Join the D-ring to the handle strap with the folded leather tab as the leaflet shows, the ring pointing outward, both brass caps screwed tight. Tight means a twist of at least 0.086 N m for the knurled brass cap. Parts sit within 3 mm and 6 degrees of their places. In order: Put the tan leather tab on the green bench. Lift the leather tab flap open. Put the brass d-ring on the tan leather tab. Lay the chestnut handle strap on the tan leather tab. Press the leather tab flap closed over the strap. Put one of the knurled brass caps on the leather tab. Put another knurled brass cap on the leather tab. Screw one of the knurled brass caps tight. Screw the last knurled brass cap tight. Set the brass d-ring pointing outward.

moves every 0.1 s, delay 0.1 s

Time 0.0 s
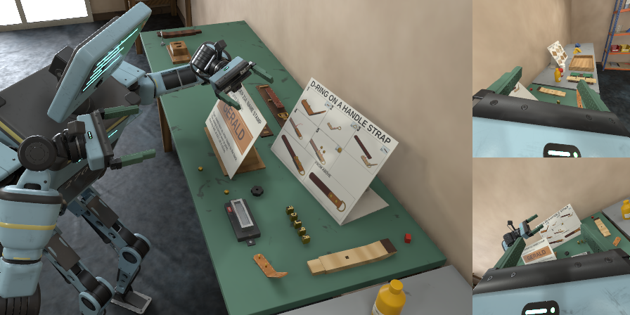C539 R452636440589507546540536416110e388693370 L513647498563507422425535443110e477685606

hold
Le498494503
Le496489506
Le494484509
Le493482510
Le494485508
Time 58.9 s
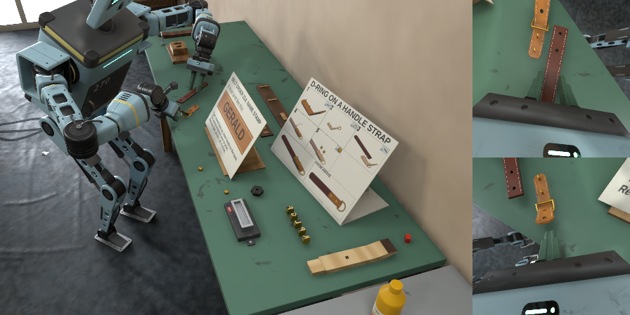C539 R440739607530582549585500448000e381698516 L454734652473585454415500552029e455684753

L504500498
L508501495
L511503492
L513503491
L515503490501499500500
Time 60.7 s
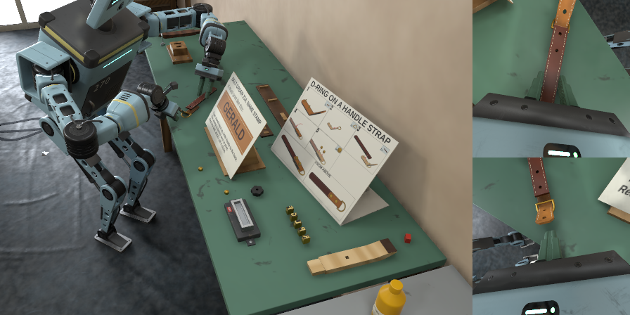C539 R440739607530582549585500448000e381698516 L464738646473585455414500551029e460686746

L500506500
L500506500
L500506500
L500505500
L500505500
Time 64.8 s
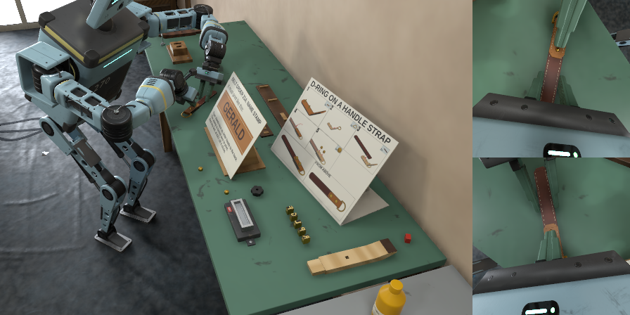C539 R455739634529582550586500449000e403699538 L464742646473585455414500551029e460688745

R500505500
R500506499
R500500500
hold
hold
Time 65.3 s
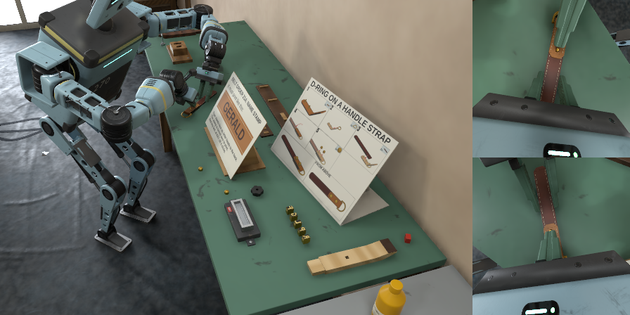C539 R456739634529582550586500449000e403699538 L464742646473585455414500551029e460688745

hold
hold
hold
L500500500500500500519
hold
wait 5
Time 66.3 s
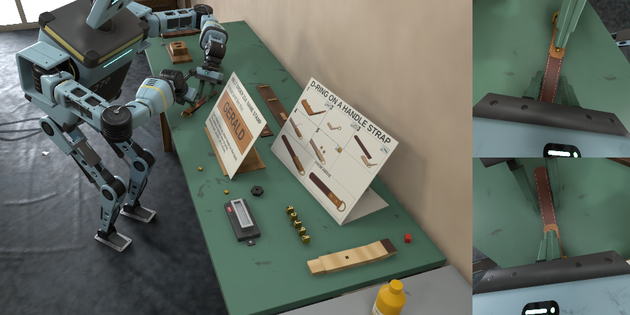C539 R455739634529582550586500449000e403699538 L464742646473585455414500551041e460688745

hold
R499498499 L501498501
R497491497 L501491502
R496483492 L502482503
R495476486 L503475504
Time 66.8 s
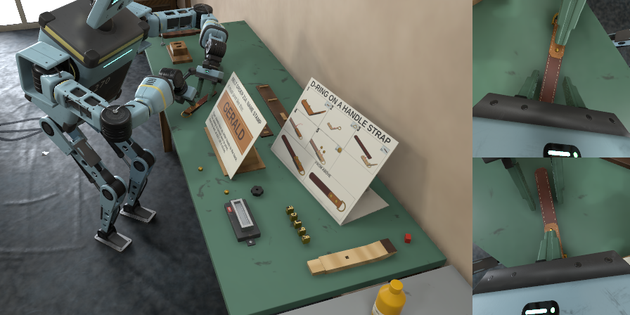C539 R455736632529582550586500449000e403697537 L464738647473585455414500551048e460687746

R496476479500501500528 L502471500500499500480
R502486467500504500500 L499474487499496500500
R508496455500507500500 L495480471499493501500
R513500448500508499500 L491491458499491501500e518496471
R515500448500509499500e476497477 L488498452498490500500e518497466
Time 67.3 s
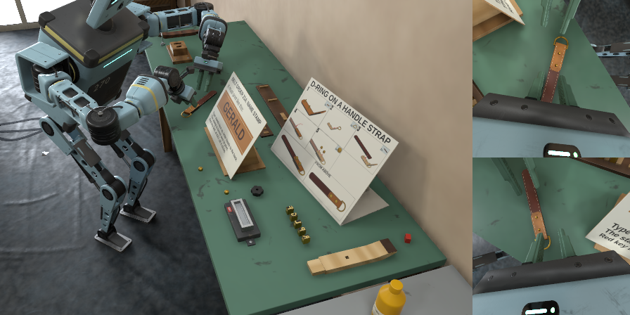C539 R456729616533582547582500443028e396694528 L463727639476585452411500545028e462684743

R516498448501511500500 L486500451497489500500e517499463
R517497447501513500500 L486498450497489500500e517499459
R516499446500513499500 L486498450498489500500e515498455
R516500446500514499500 L488496450498490501500e513498454
R517498446500514499500 L492495449497491500500e510496454
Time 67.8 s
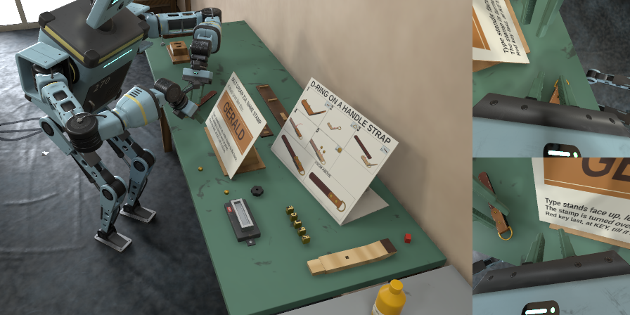C539 R467728585545581539566499425028e382692516 L456725609487582445403501525028e473682717

R515502447500513500500 L495499450498491500500
R516497447500513499500 L500497449498492500500
R514500447500514499500 L504500450498493500500
R514499447500514499500 L508501450498494500500
R515497446500513499500 L511501450498495501500
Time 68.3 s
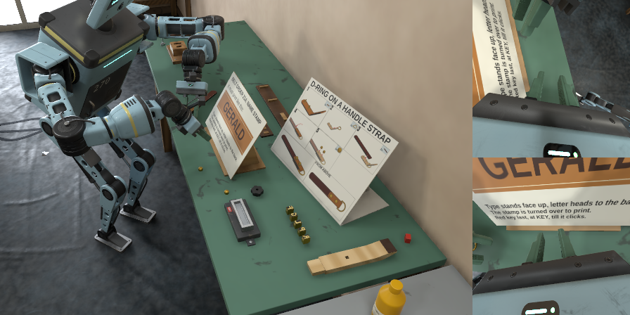C539 R475728559553580528547499412028e377692512 L457725585494581441401501512028e476682696

R515495446500513499500 L513501450499495501500e492500455
R514495446500513499500 L513501451499495500500e490498457
R513495446500513499500 L513499451498495500500
R513495446500513499500 L513499451498495500500
R514493446500513499500 L513497451498495500500
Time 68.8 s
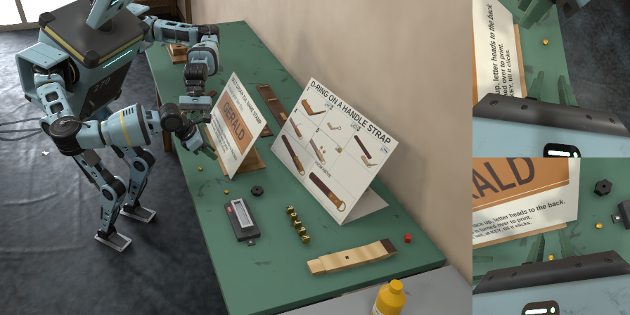C539 R483726531559579515525500403028e375691511 L463725558498579439400500503028e472683671

R513495447500513499500 L512500452499495500500
R513500452500512499500 L511505457499496500500
R512507461499509499500 L509512465499497500500
R511517476499506500500 L506519477499498499500
R508522490 L504523488
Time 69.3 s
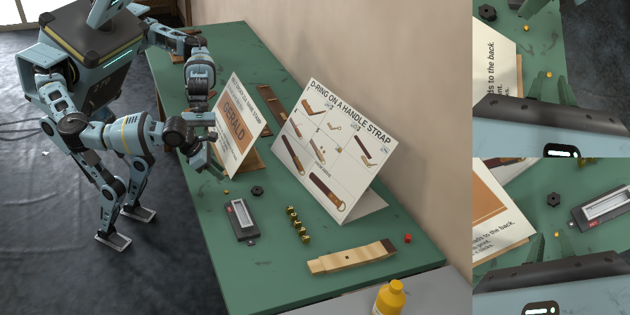C539 R491728505561579503505500400028e381691515 L469729535502578438400499496028e458686646

R506519498 L503519495
R503513500 L501513498
hold
hold
hold
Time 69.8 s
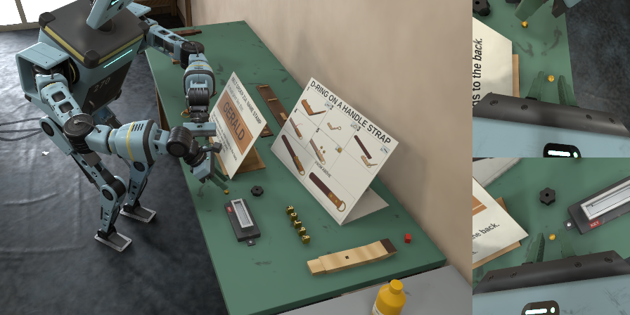C539 R493734505561579502504500400028e383693516 L469734534502578437400500496028e456689644

R500500500
L500503499
L499509497
L498514495
L499515495500499501500
L499513497
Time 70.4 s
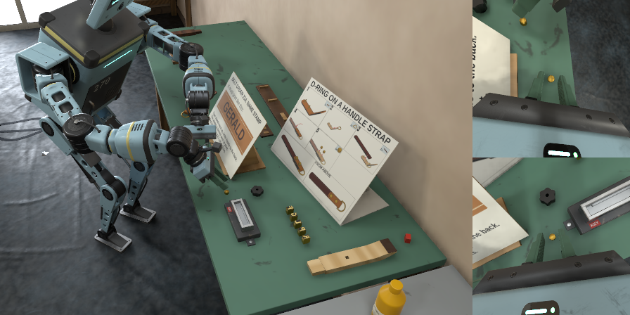C539 R493734505561579502504500400028e383693516 L469738532502578437400500496028e454692642

L499509499
L500505500
hold
hold
L500500500500500499472
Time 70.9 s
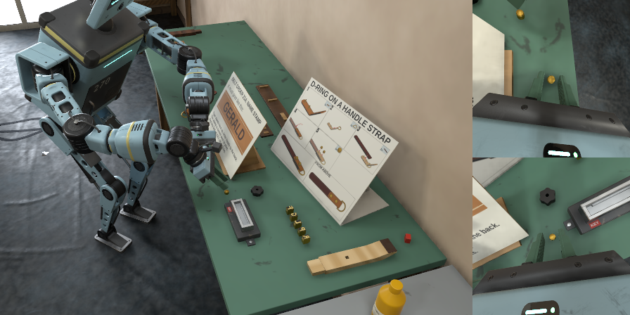C539 R493734505561579502504500400028e383693516 L469742532502578437400499495028e454693642

hold
hold
hold
hold
hold
R502508501
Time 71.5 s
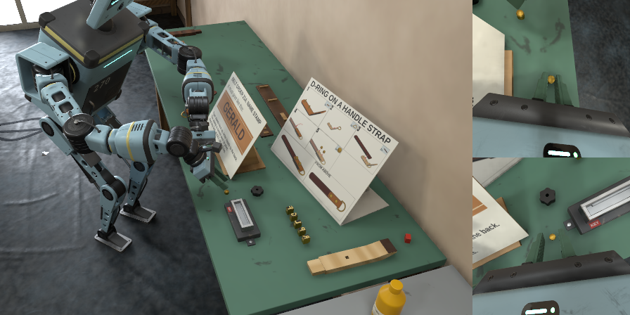C539 R493734505561579502504500400028e383693516 L469742532503578437400500495015e454693642

R503515501
R503518501e502506504
R502515500501501499500e501504502
R501511501
R501506501500500500500
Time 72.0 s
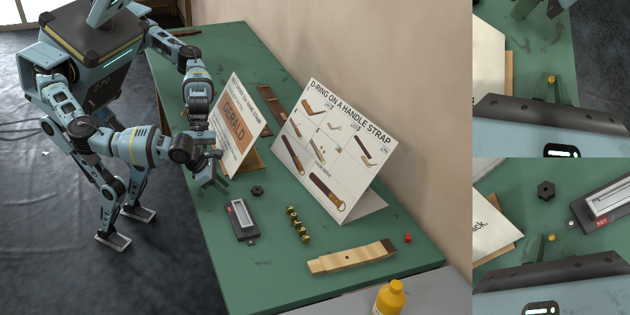C539 R494741505562578503504500400028e384696518 L469742532503578437400500495015e454693642

R500502500
R500501500
hold
R500500500500500500472
hold
hold
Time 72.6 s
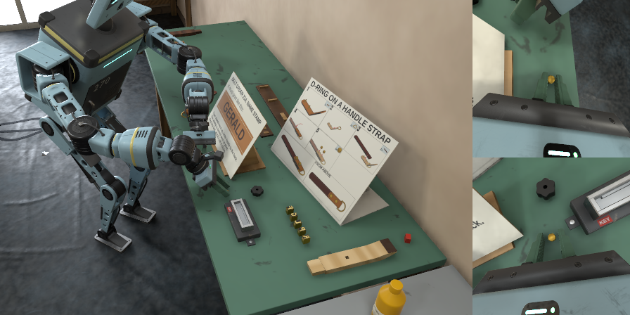C539 R494742505562579503504500400016e384696518 L469742532503578437400500495015e454693642

hold
hold
hold
R500492500 L500491500
R500484501 L500482500
R499475502 L500474503
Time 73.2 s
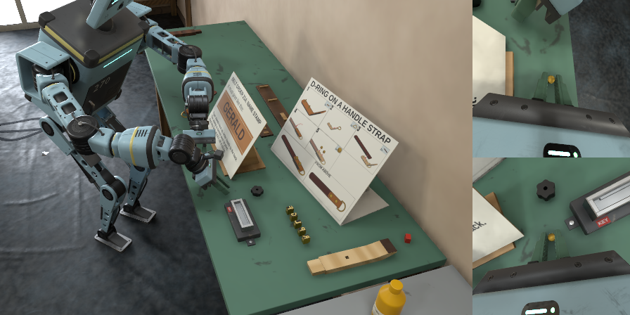C539 R494740505562579502504500400015e384696518 L469739532503578437400500495015e454693642

R498472506500498500500 L498471509500501501500
R493474518500495500500 L496475522
R489480531500493500500 L492484537500502500500
R486488541500490500500 L490492547500503500500
R485494547500488500500 L490497551500503501500
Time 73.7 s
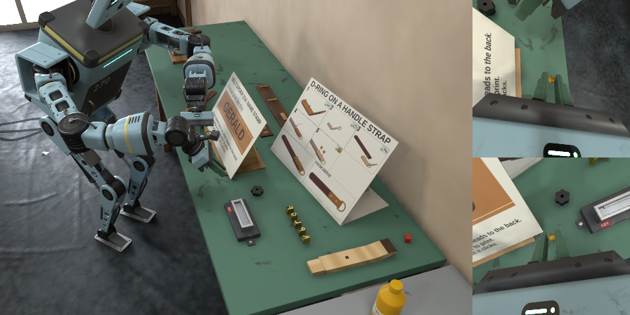C539 R491727515562578507512500401015e380691514 L466728543502577437400500497015e463686653

R484497548501488500500 L490500552501503501500
R484497549501488501500 L489499552501503500500
R484497549501488501500 L489498552500503500500e515495548
R483497548500488500500 L490498552500503501500e512495549
R482497548500488500500e496498498 L492498553501504501500e509497550
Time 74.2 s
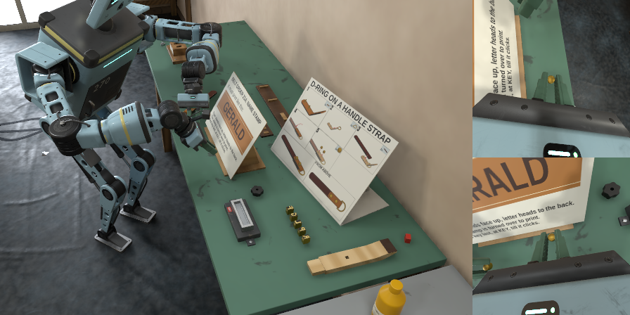C539 R481725540558579520533500406015e375691511 L460726571499577436400500502015e474684679

R483497549500488500500 L492497553501504500500e505498549
R483496549500488500500 L492497553501504500500e502498550
R482498548500488501500 L494499553501505500500e499499553
R483497548501489501500 L497501553500507501500e495500555
R483497548501489500500 L499503553500510501500
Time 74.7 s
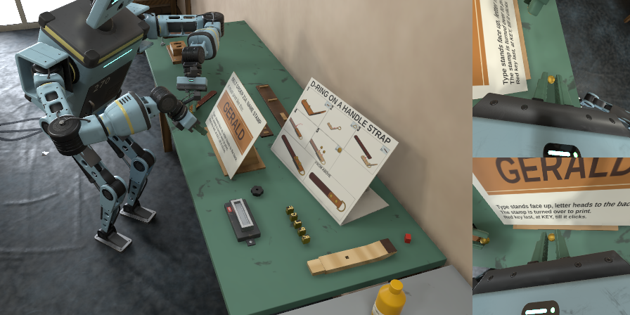C539 R470723568552579533554500416015e375691511 L456725602493578437401500511015e474682712

R482496548500488500500 L503506553500514501500
R482496547500488500500 L507506552500516500500
R481497548500488500500 L510502552500517500500
R481497548500489500500e515497509 L510497552501517500500
R481497547500489501500e517497511 L509494549500516501500
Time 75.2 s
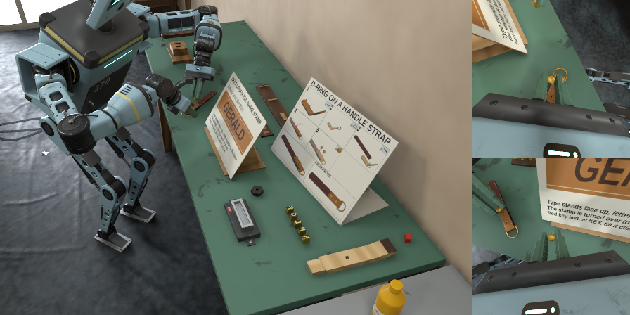C539 R460722591545579543569499428015e380691514 L458726627478578441406500535015e467685734

R482497546500489501500e518497511 L507497542500514501500
R482499544500489500500 L503509525500509500500
R484498539500490500500 L500521507501505500500
R488498529500492500500 L498521498
R492499519501495500500 L499514497
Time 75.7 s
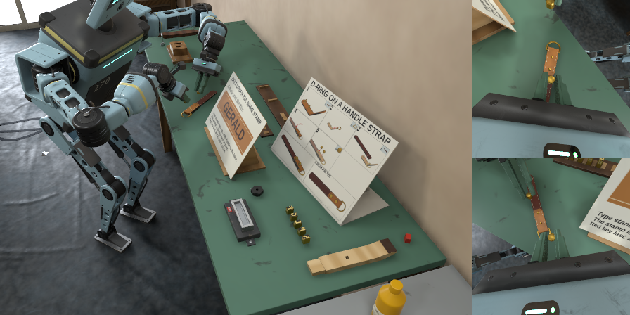C539 R450720614536579550582499442015e389690521 L460730641468578446414500551015e460686746

R495499510 L499507499
R498499504
hold
hold
L497502492
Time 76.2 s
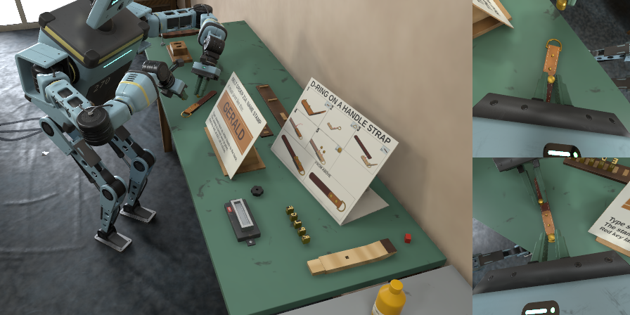C539 R448720617534578552583500445015e392690523 L459733640468578446414500551015e460687745

L493504484
L492507483e509500485
L493507486
L496506492
L498505498
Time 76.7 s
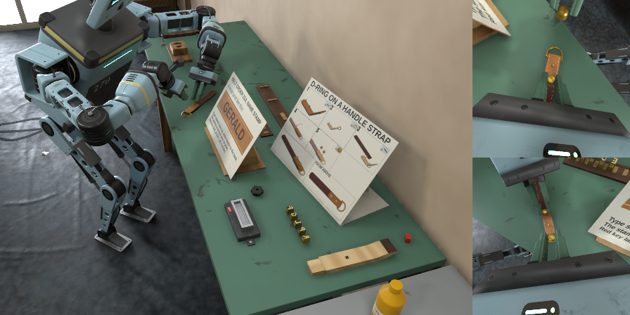C539 R448720617534578552583500445015e392690523 L456735633468578446414500551015e464688740

L500503500
hold
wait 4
L500501501
L500503501
L500504500
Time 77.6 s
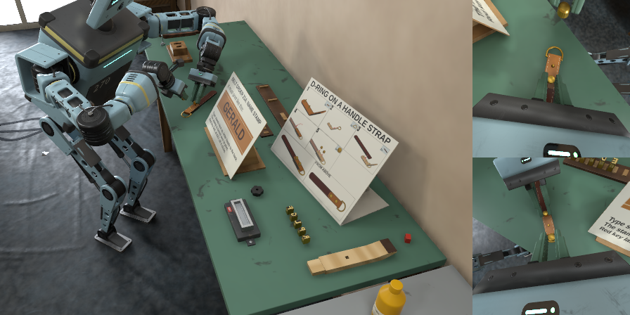C539 R448720617534578552583500445015e392691523 L456737633468578446414500551015e464688740

L500504500
L500505500
L500505500
L500500500
hold
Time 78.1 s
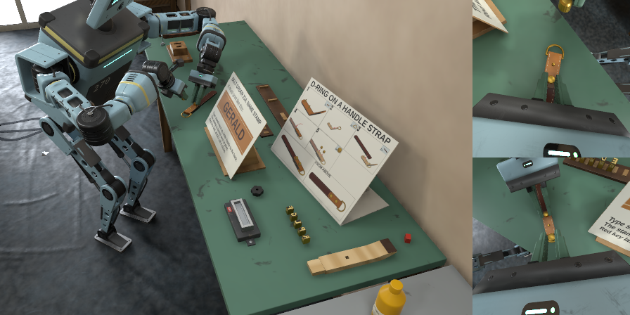C539 R448720617534578552583500445015e392690523 L456739634468578446414500551015e464689740

hold
hold
hold
hold
L500500500500500500510
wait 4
R500502502500499500500 L500495501
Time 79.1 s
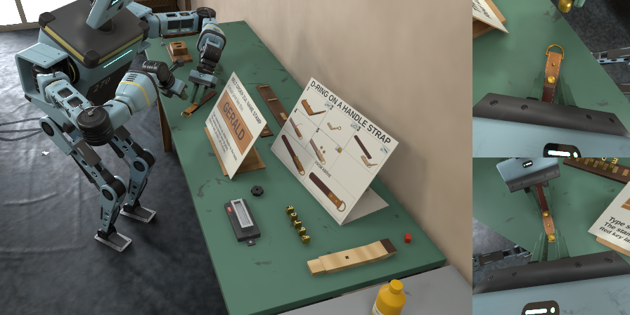C539 R448720617534578552583500445015e392691523 L456739634468578446414500551025e464689740

R501504505500498500500 L501488502500500500523
R501506507500497500500 L503481505
R501508508500496500500 L505476508
R501510507 L511481516499500500500
R501511505 L519495526
